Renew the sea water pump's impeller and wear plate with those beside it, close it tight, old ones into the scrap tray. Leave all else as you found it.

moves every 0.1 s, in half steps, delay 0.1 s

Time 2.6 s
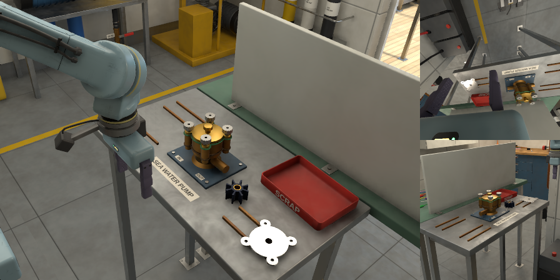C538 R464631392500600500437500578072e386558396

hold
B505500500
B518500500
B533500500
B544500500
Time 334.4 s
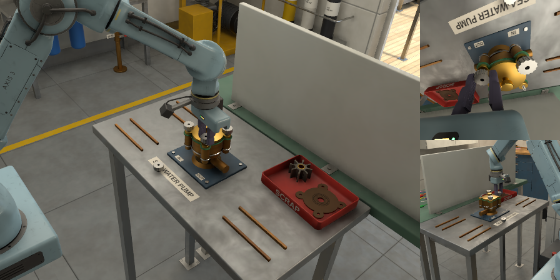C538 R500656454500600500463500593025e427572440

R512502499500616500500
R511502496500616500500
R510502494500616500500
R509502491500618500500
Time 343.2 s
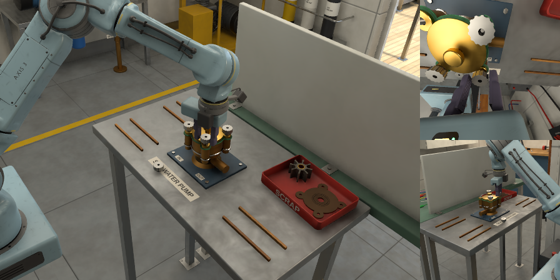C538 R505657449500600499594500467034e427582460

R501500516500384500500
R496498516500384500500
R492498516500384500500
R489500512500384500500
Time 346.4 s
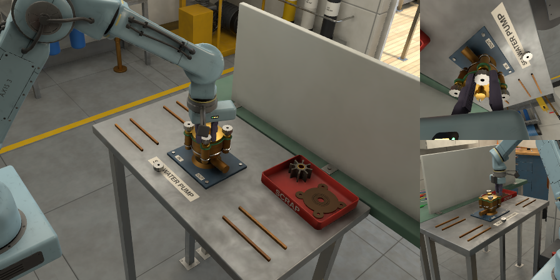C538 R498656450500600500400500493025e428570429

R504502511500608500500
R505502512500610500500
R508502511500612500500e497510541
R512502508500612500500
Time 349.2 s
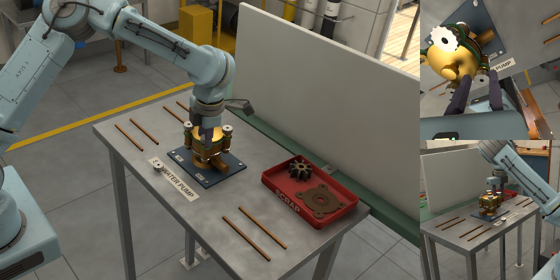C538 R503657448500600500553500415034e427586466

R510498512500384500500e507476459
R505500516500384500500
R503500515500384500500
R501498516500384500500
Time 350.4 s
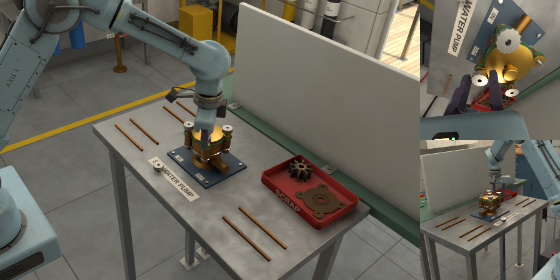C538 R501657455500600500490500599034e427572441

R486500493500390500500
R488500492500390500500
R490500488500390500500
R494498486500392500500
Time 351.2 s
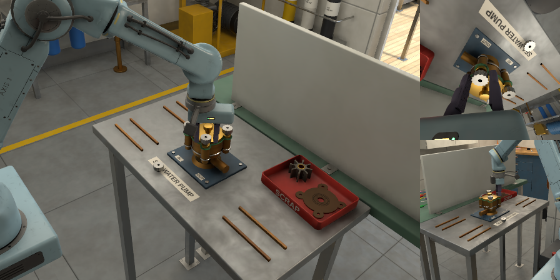C538 R497657449500600499405500470031e428569427

R512500490500394500500
R512500495500414500488
R506500496500456500500
hold
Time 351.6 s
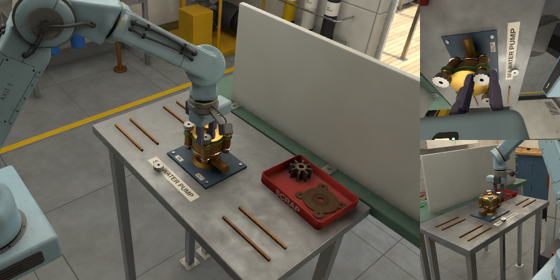C538 R499657448500600499438500421025e430570423

hold
hold
R500500500500500500490
hold
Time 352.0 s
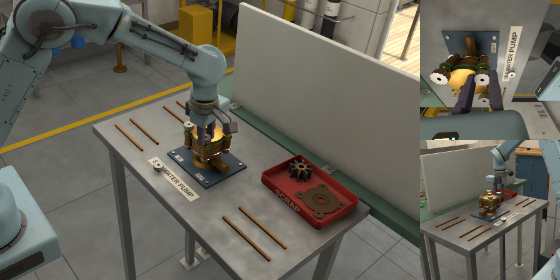C538 R499657448500600499438500421025e431570423

hold
R496500503500546500500
R494500508500590500500
R495502511500606500500
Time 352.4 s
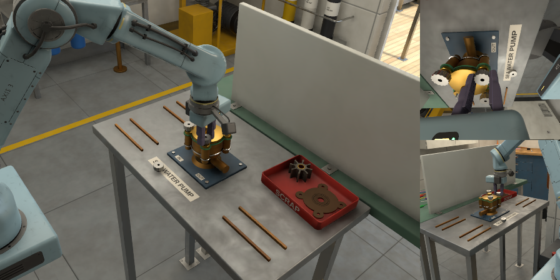C538 R499657449500600499416500446025e430570425

R497502510501606498500
R499502511501606498500
R502500510500604500500
R504500511500608500500
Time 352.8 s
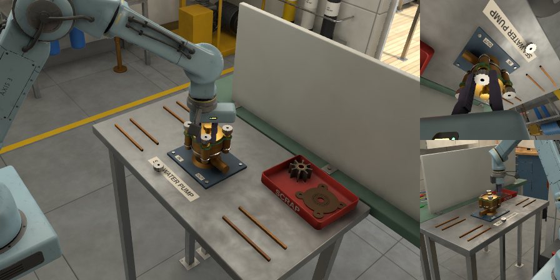C538 R498657451500600500401500515025e428570431

R506502510500608500500
R509502509500612500500
R510502507500612500500
R511502505500610500500
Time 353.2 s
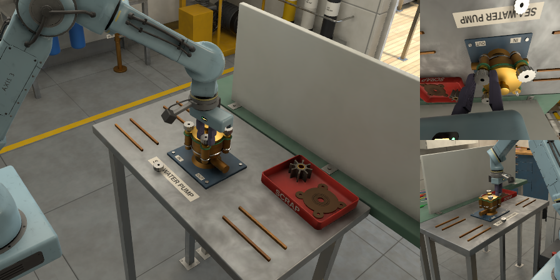C538 R500657453500600500453500588025e427572438

R513502502500614500500e499514542
R512502499500616500500
R513502497500618500500
R512502495500618500500
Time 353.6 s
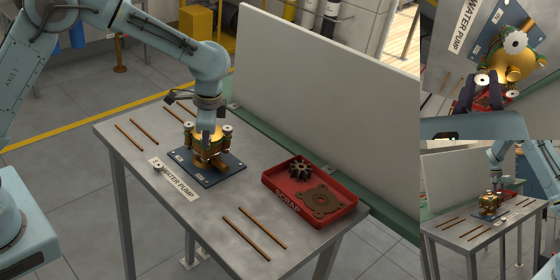C538 R502657453500600500539500592025e427575447

R509502491500616500500
R507502490500614500500
R505502489500618500500
R502502487500616500500
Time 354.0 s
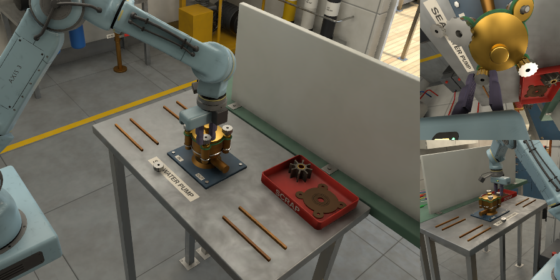C538 R504657452500600500592500539025e427578454

R499502488500618500500
R497502487500618500500
R495502488500618500500e497532550
R492502489500616500500
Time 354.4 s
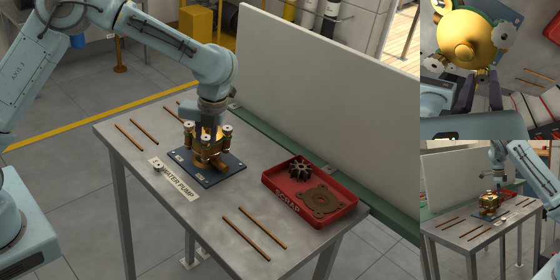C538 R504657449500600500588500453025e426584464

R490502493500616500500
R491502495500602500500
R495502497500558500500
R498502499500518500510
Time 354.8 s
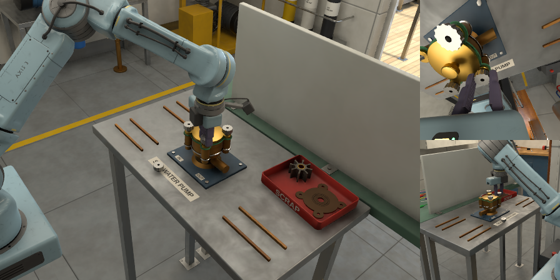C538 R502657448500600500529500404024e426590472

R500502500500502500509
hold
hold
R502500501500484500500
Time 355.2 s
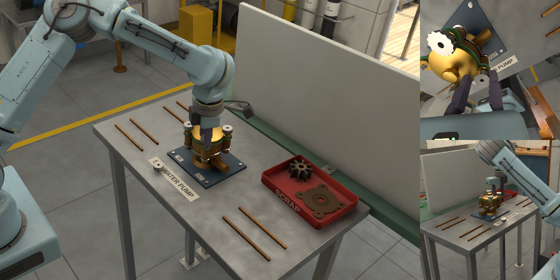C538 R502657448500600500525500403034e426590472

R509500500500440500500
R515500501500402500500
R513500505500386500500
R510498512500382500500
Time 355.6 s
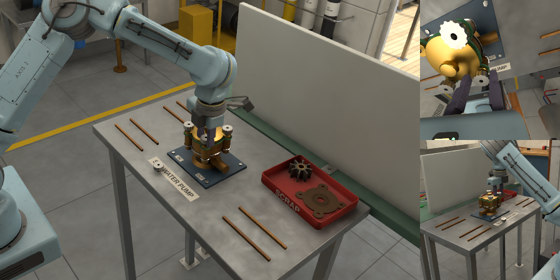C538 R504657448500600500578500438034e427585464

R505498516500384500500
R503500515500386500500
R501500516500384500500
R496500516500382500500
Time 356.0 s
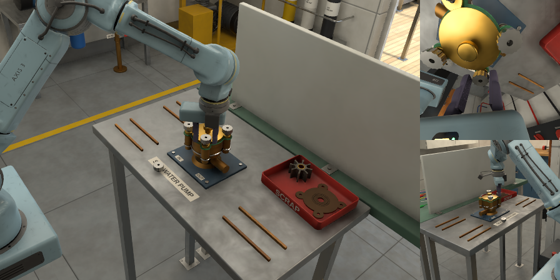C538 R505657451500600500599500512034e428579454

R493500514500386500500
R489500512500386500500
R487498509500386500500
R484498505500384500500
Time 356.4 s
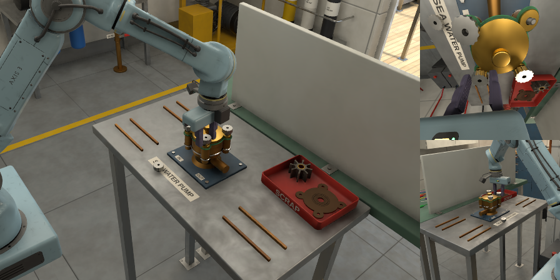C538 R504657454500600500554500584034e428575446

R483500503500382500500
R484500501500384500500e496486473
R484500496498386499500
R486500493500388500500
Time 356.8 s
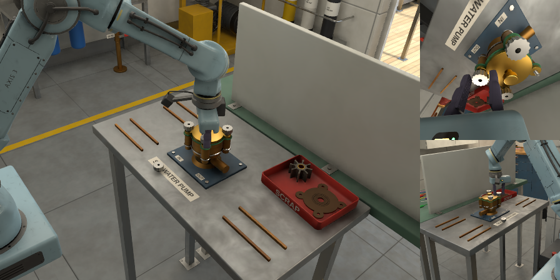C538 R500657454500600500469500595034e427572439

R489500490500388500500
R490500488500390500500
R493500487500392500500
R497500485500394500500
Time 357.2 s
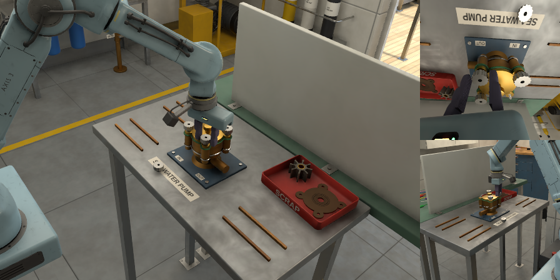C538 R497657452500600500408500539034e427570432

R499500484500394500500
R501500485500394500496
R506500488500396500500
R511500492500396500500
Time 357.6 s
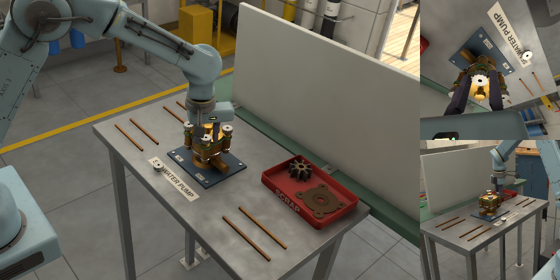C538 R498657449500600500409500460030e429569425

R512500495500416500488
R506500496500456500500
hold
hold
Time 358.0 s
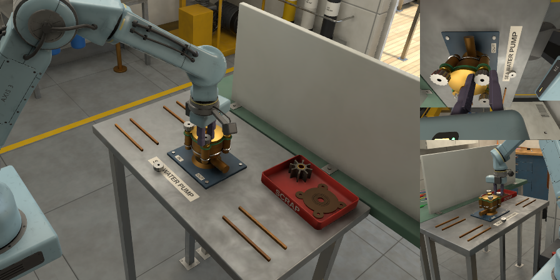C538 R499657448500600499439500421025e431570422

hold
R498500499500502500490
hold
hold
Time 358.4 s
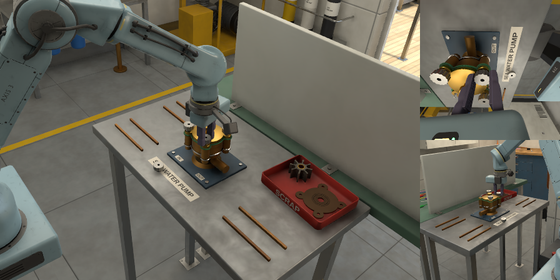C538 R499657448500600499439500421025e431570422

R496500503500546500500
R494500508500590500500
R495500511500604500500
R496500512500602500500
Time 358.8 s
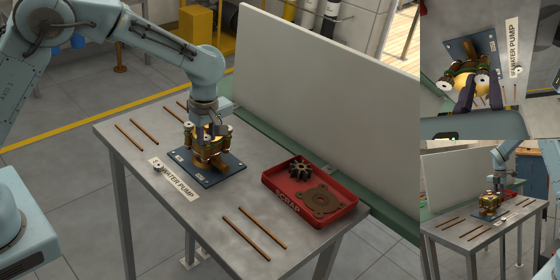C538 R499657449500600499411500455025e429570426

R499500511500604500500
R501500512500608500500
R504502511500608500500
R506502510500606500500
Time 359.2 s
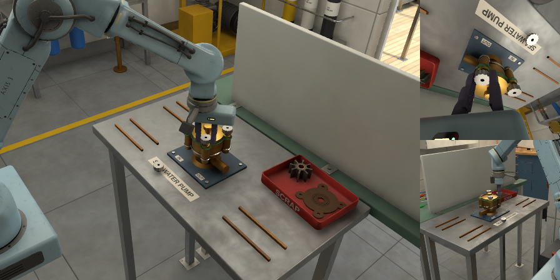C538 R498657452500600500409500542025e428570432

R509502509500610500500e496508538
R510502507500610500500
R511502505500606500500
R512502504500608500500
